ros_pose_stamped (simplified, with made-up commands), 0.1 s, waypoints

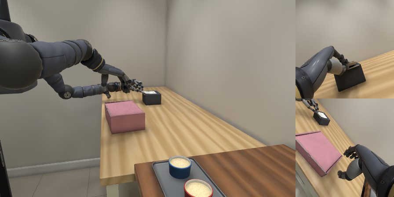R 479 -138 188, 16 7 -98, 90 39 18, 62, tips 15 11 123, 21 88 125, 6 87 126, -12 89 122, -27 90 109. L 691 325 97, 69 -53 -50, -58 2 -82, 0, tips 15 -39 124, 23 -49 125, 6 -53 124, -10 -41 57, -21 -41 52. Base. Camera 404 -914 357, 25 94 -25, 96 -26 0
right_pose: {position: {x: 0.4786, y: -0.1378, z: 0.1880}, orientation: {x: 0.547, y: 0.832, z: 0.075, w: 0.049}}
right_gripper: {position: 0.0621}
right_thumb: {thumb_x: 0.0153, thumb_y: 0.0106, thumb_z: 0.1229}
right_index: {index_x: 0.0211, index_y: 0.0881, index_z: 0.1253}
right_middle: {middle_x: 0.0059, middle_y: 0.0872, middle_z: 0.1261}
right_ring: {ring_x: -0.0123, ring_y: 0.0887, ring_z: 0.1216}
right_little: {little_x: -0.0275, little_y: 0.0903, little_z: 0.1088}
left_pose: {position: {x: 0.6909, y: 0.3255, z: 0.0970}, orientation: {x: -0.509, y: 0.700, z: -0.481, w: 0.142}}
left_gripper: {position: 0.0000}
left_thumb: {thumb_x: 0.0151, thumb_y: -0.0388, thumb_z: 0.1241}
left_index: {index_x: 0.0234, index_y: -0.0495, index_z: 0.1253}
left_middle: {middle_x: 0.0061, middle_y: -0.0534, middle_z: 0.1236}
left_ring: {ring_x: -0.0095, ring_y: -0.0412, ring_z: 0.0566}
left_little: {little_x: -0.0215, little_y: -0.0409, little_z: 0.0517}
base: {forward: 0.0000, left: 0.0000, turn_left: 0.000}

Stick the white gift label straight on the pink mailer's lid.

right_pose: {position: {x: 0.4793, y: -0.1375, z: 0.1884}, orientation: {x: 0.547, y: 0.832, z: 0.075, w: 0.049}}
right_gripper: {position: 0.0626}
right_thumb: {thumb_x: 0.0153, thumb_y: 0.0103, thumb_z: 0.1242}
right_index: {index_x: 0.0209, index_y: 0.0885, index_z: 0.1253}
right_ring: {ring_x: -0.0124, ring_y: 0.0899, ring_z: 0.1220}
left_pose: {position: {x: 0.6716, y: 0.3307, z: 0.1470}, orientation: {x: -0.511, y: 0.701, z: -0.478, w: 0.142}}
left_gripper: {position: 0.0001}
left_thumb: {thumb_x: 0.0157, thumb_y: -0.0437, thumb_z: 0.1219}
left_index: {index_x: 0.0233, index_y: -0.0495, index_z: 0.1240}
left_middle: {middle_x: 0.0063, middle_y: -0.0525, middle_z: 0.1236}
left_ring: {ring_x: -0.0102, ring_y: -0.0435, ring_z: 0.0554}
left_little: {little_x: -0.0212, little_y: -0.0411, little_z: 0.0516}
base: {forward: 0.0001, left: 0.0000, turn_left: 0.000}
